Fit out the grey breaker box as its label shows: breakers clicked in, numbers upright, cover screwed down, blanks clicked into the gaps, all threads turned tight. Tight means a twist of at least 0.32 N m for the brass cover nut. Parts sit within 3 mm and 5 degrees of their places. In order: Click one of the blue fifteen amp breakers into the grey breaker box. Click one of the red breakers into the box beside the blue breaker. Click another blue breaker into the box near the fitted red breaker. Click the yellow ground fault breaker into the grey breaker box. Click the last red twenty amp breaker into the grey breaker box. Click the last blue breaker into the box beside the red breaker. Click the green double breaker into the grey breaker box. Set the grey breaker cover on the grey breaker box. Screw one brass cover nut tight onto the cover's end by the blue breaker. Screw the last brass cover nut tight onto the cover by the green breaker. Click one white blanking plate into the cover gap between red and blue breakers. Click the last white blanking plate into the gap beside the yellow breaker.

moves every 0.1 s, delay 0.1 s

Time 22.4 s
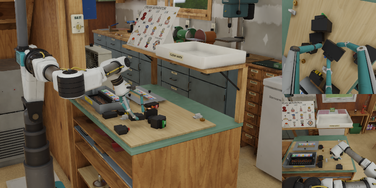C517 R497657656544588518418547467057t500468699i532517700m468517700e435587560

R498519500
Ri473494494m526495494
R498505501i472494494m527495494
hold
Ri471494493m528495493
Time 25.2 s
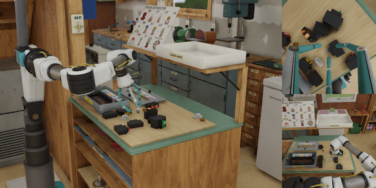C517 R494649660525596511452522415059t500464699i530517699m469518699e447584569

R494497518481435513500
R494498516485439514500
R495500515488446513500
R496507511492458511500
R497514508496471507500e511486512
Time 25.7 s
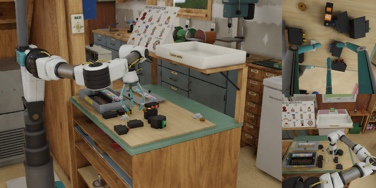C517 R491649665505600502519501402059t500464699i531518699m469518699e457584579

R497514504498484504500
hold
hold
hold
hold
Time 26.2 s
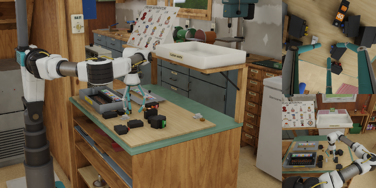C517 R490653667500600500538500407059t500464699i531518699m469518699e460580583

hold
R495511499500499500500
R492523498500498500500
R492531497
R495531498t500502500i499500500m502499500
R497525496t500504499i495497499m505497499
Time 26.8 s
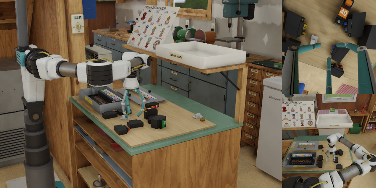C517 R489660666500600500539500408059t500464699i531518699m469518699e460582582

R500518495t500502500i498499500m502499500
R501510493t500502500i497498500m503498500
R502504493t500503500i496498500m504498500
R501500494t500504499i495497499m505497499
Rt500504499i494498499m505498499
